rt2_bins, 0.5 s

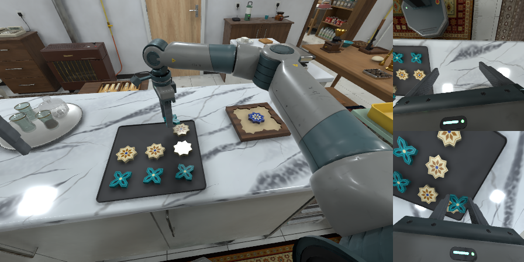R 658 -58 980, 1 0 -100, 99 13 1, 54. L 503 379 1102, 0 0 -100, 0 100 0, 128. Base. Head -17 44. Camera 134 -22 1414, 68 -21 -70, -29 -96 0

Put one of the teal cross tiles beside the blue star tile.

0 118 33 129 128 128 111 166 128 128 128 128 128 128 0 128 128 128 128 128
